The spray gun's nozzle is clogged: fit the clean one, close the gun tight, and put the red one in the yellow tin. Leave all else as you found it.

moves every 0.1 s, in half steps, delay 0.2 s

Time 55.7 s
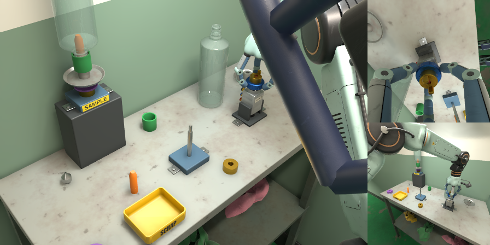C539 R553646474500600500485500401049t500467646i527517646m472516646e562565389

hold
R500500500500506500500i502500500m498501500
R500500500500514500500t500499500
R500500500500536500500m499501500
R500500500500562500500
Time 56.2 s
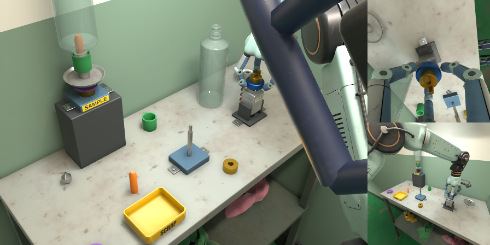C539 R553646474500600500482500402053t500466646i530518646m470517646e562565389

R500500500499588499500t500499500
R500500500499608499500
R500500500500616500500
R500500500500620500500
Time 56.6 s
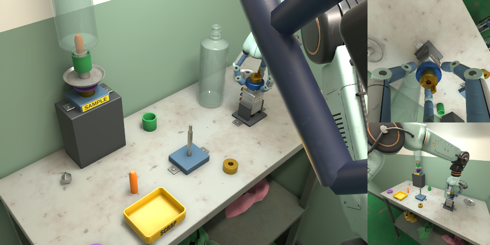C539 R553646474500600500442500418055t500465646i531518646m469517646e562565389

R500500500500620500500
R500500500499618501500
R500498500499618501500
R500500500500618500500
